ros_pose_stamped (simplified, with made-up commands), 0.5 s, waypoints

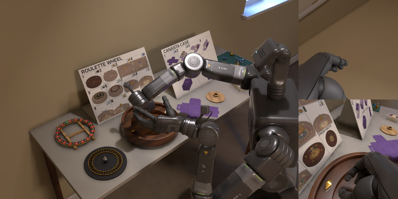R 614 -167 864, 38 -27 -88, -57 -82 1, 9, tips 15 30 124, 15 64 126, 7 43 75, -10 40 66, -21 39 59. L 487 199 1193, 69 -71 14, -72 -70 3, 96, tips 15 12 123, 21 -106 124, 4 -106 125, -13 -107 122, -28 -104 102. Base. Camera 326 994 1824, 16 -78 -60, -98 -21 1
right_pose: {position: {x: 0.6138, y: -0.1671, z: 0.8643}, orientation: {x: 0.927, y: -0.288, z: 0.229, w: 0.074}}
right_gripper: {position: 0.0088}
right_thumb: {thumb_x: 0.0153, thumb_y: 0.0298, thumb_z: 0.1242}
right_index: {index_x: 0.0151, index_y: 0.0639, index_z: 0.1256}
right_middle: {middle_x: 0.0065, middle_y: 0.0432, middle_z: 0.0746}
right_ring: {ring_x: -0.0096, ring_y: 0.0398, ring_z: 0.0656}
right_little: {little_x: -0.0215, little_y: 0.0387, little_z: 0.0593}
left_pose: {position: {x: 0.4866, y: 0.1989, z: 1.1926}, orientation: {x: 0.608, y: -0.245, z: 0.692, w: 0.302}}
left_gripper: {position: 0.0960}
left_thumb: {thumb_x: 0.0150, thumb_y: 0.0120, thumb_z: 0.1231}
left_index: {index_x: 0.0211, index_y: -0.1057, index_z: 0.1242}
left_middle: {middle_x: 0.0040, middle_y: -0.1062, middle_z: 0.1253}
left_ring: {ring_x: -0.0126, ring_y: -0.1069, ring_z: 0.1215}
left_little: {little_x: -0.0281, little_y: -0.1044, little_z: 0.1022}
base: {forward: 0.0000, left: 0.0000, turn_left: 0.000}

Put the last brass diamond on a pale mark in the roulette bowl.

right_pose: {position: {x: 0.5527, y: -0.2438, z: 0.8888}, orientation: {x: 0.928, y: -0.301, z: 0.209, w: 0.071}}
right_gripper: {position: 0.0143}
right_thumb: {thumb_x: 0.0153, thumb_y: 0.0258, thumb_z: 0.1242}
right_index: {index_x: 0.0152, index_y: 0.0679, index_z: 0.1256}
right_middle: {middle_x: 0.0065, middle_y: 0.0431, middle_z: 0.0746}
right_ring: {ring_x: -0.0096, ring_y: 0.0399, ring_z: 0.0652}
right_little: {little_x: -0.0212, little_y: 0.0388, little_z: 0.0590}
left_pose: {position: {x: 0.4862, y: 0.1985, z: 1.1929}, orientation: {x: 0.608, y: -0.246, z: 0.692, w: 0.302}}
base: {forward: -0.0001, left: -0.0003, turn_left: 0.000}
